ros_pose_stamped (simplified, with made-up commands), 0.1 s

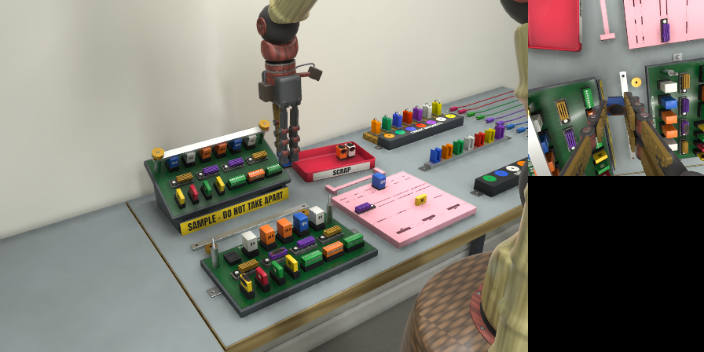R 648 -22 149, -1 0 -100, -99 13 1, 26. Base. Camera -160 514 589, 77 -45 -46, -53 -84 -6
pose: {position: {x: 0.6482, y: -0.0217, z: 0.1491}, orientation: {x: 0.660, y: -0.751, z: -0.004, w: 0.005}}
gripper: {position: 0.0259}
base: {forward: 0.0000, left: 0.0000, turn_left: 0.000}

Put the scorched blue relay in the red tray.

pose: {position: {x: 0.6778, y: -0.0731, z: 0.1479}, orientation: {x: 0.648, y: -0.761, z: -0.001, w: 0.005}}
gripper: {position: 0.0161}
base: {forward: 0.0001, left: -0.0002, turn_left: 0.000}
